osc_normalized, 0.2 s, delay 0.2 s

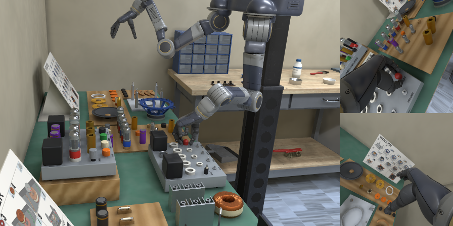R 540 -376 375, 0 0 -100, 100 0 0, 96, tips 15 -12 123, 21 106 124, 4 106 125, -13 107 122, -28 104 102. L 379 310 58, -1 0 -100, -86 51 0, 24, tips 16 -27 124, 24 -66 126, 6 -66 125, -10 -42 58, -22 -40 53. Base. Camera 774 1481 595, -25 -91 -33, -97 25 6

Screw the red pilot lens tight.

[-0.002, -0.003, 0.000, 0.000, 0.000, 0.000, -1.00, 0.000, 0.000, 0.000, 0.000, 0.000, 0.000, 0.000, 0.000, 0.000, 0.000, 0.000, 0.000, 0.000, 0.000, 0.000, -0.005, -0.002, -0.002, 0.008, 0.008, 0.643, 0.60, -0.003, -0.022, 0.000, -0.001, 0.036, 0.000, 0.006, 0.033, -0.001, 0.000, -0.007, 0.023, 0.005, 0.003, 0.022, 0.000, 0.000, 0.000]
